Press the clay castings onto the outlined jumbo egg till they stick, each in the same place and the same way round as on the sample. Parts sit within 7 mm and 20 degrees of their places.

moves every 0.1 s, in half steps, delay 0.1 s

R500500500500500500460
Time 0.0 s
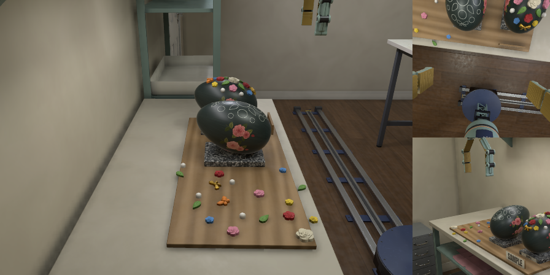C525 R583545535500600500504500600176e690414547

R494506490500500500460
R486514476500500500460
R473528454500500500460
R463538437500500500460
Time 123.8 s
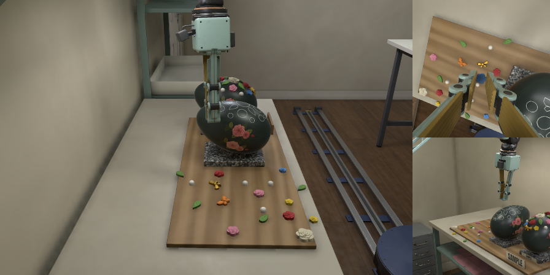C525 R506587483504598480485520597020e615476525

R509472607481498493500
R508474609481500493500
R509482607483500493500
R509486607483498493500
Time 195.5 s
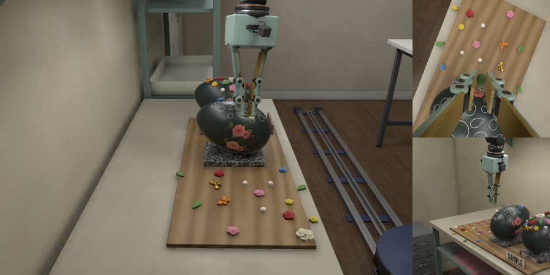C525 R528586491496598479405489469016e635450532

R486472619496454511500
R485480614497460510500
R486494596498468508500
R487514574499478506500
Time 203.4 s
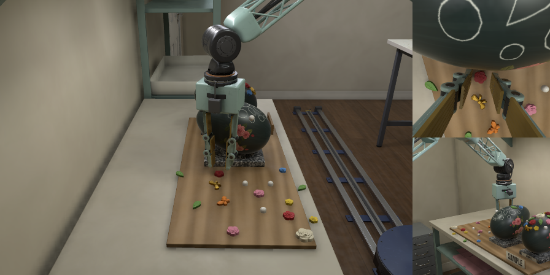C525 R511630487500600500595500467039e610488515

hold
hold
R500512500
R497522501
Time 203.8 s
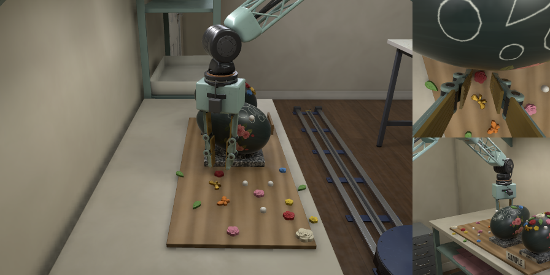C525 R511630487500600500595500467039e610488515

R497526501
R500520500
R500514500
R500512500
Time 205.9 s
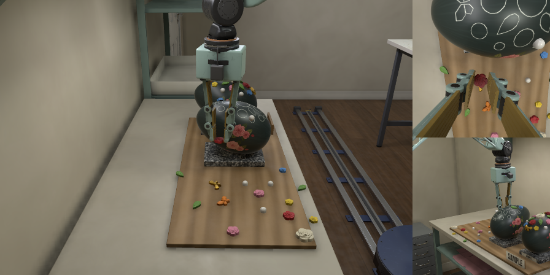C525 R511602486499600501599501487027e618475516

R502442517504434498500
R504450521505434496500
R505454524505434496500
R504458525503434495500
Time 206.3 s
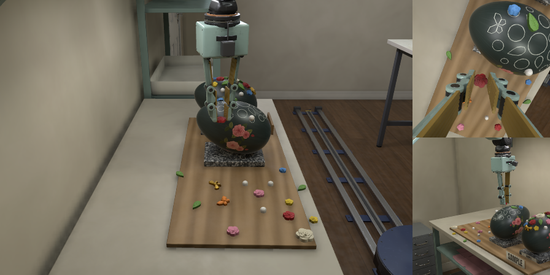C525 R511590489500600503593499537027e620471518

R506458529503434495500
R506464534503434495500
R508468537503434495500
R508470542503434495500
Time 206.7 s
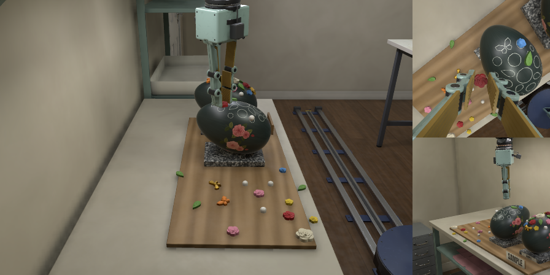C525 R513581496501600505563496577027e623466521

R510476547503434495500
R511484553503434495500
R512494555504436493500
R511514553503444495500
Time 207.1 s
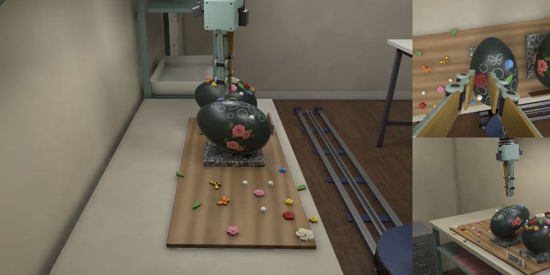C525 R515577507501600507518493598027e626461527

R507534543503454495500
R505538526502472497500
R501528510503488499500
R501514503
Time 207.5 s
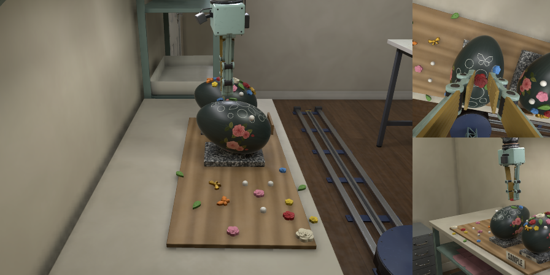C525 R517583514502600508490492599027e625462529

hold
hold
hold
R500508500
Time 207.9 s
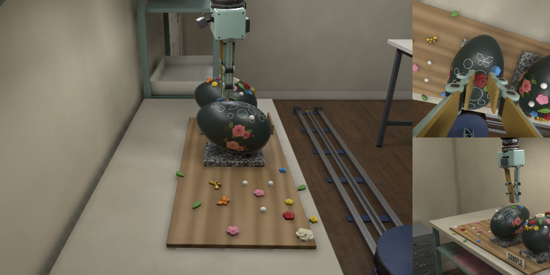C525 R517584515501600509489491599027e625462529

R500516500
R500518500500502500500
R502512501
R502506501
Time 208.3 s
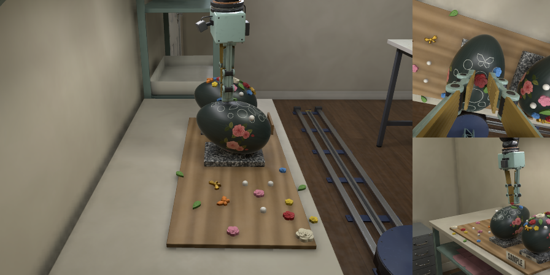C525 R517587515502600509490491599027e624463529

R500506500
hold
R499502502
hold
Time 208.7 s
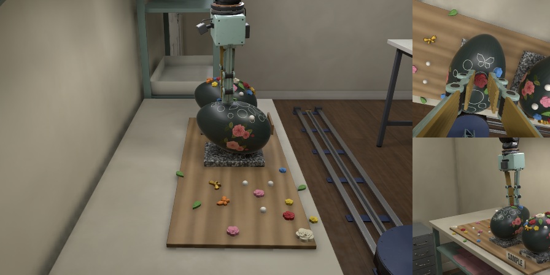C525 R517588515502600509490491599027e624463529

hold
R500502500
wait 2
R500500500
R500498500500500500510
R500498500500500500505
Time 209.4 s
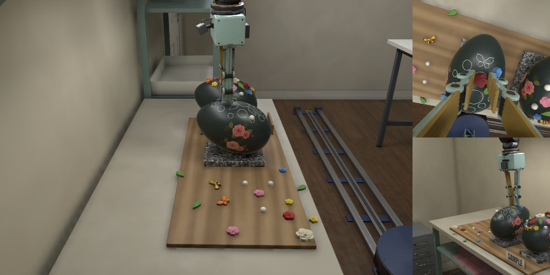C525 R517588515502600509490491599027e624463529

hold
hold
hold
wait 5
R501496498
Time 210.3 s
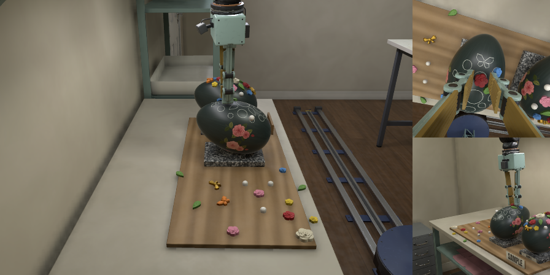C525 R517588515501600509490491599032e624463529

R499492497
R498488499
R500490500
R501494503
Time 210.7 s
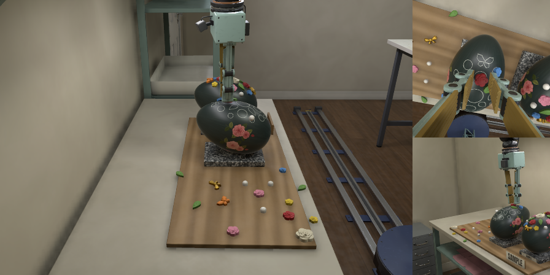C525 R517586515501600509490491599032e625462529

R501498503500500500491
R499502506
hold
R500502500
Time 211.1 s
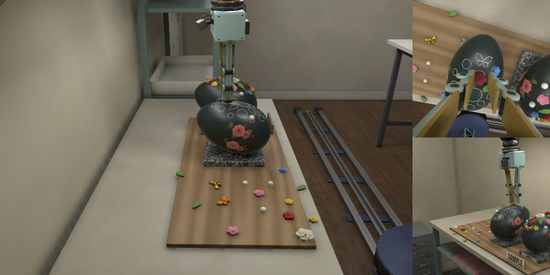C525 R517586516501600509490491599023e625462529

R501504494
R501504494
R499504497
R500504500
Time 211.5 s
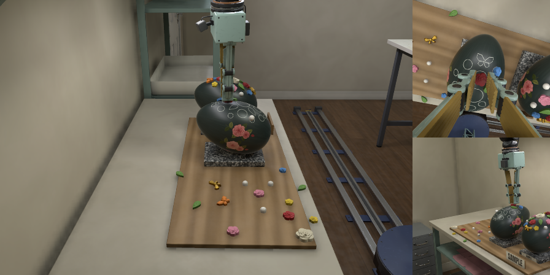C525 R517586515501600509490491599023e624462529

R500504500
R500504500
hold
hold
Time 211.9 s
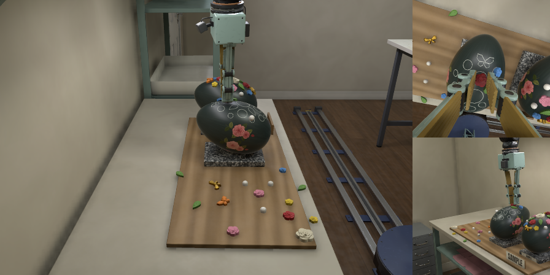C525 R517587515501600509490491599023e624463529

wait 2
R500498500
R500496500
R500494500
R500494500
R500494500
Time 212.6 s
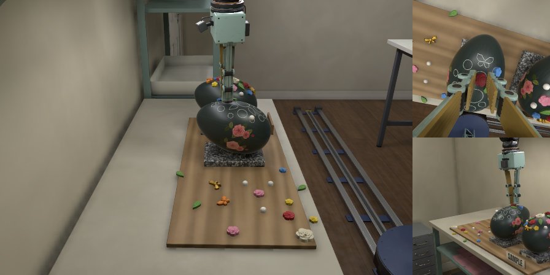C525 R517586515501600509490491599023e624462529

R501494498
hold
hold
hold
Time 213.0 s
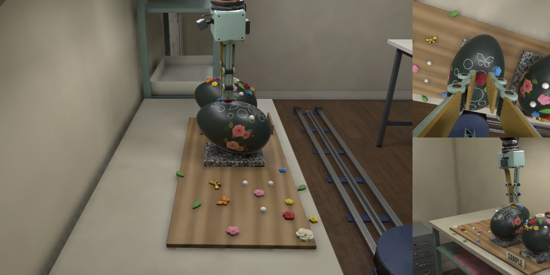C525 R517585514501600509490491599023e625462529

R499502506
R498502511
hold
R499504502
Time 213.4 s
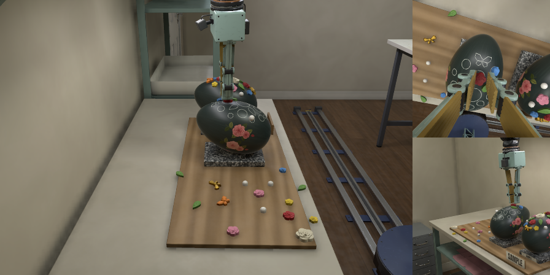C525 R517586516502600509490491599023e625462530

R500506500
hold
R502504501
hold
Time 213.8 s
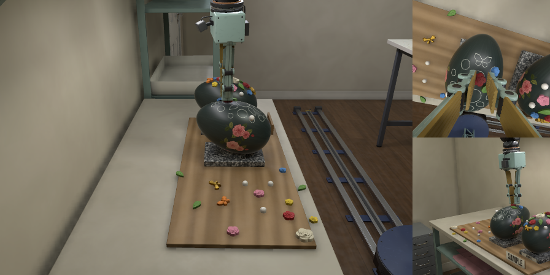C525 R517587516501600509490491599023e624462530

R500504500
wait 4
R499504502
hold
hold
R500506500
hold
hold
hold
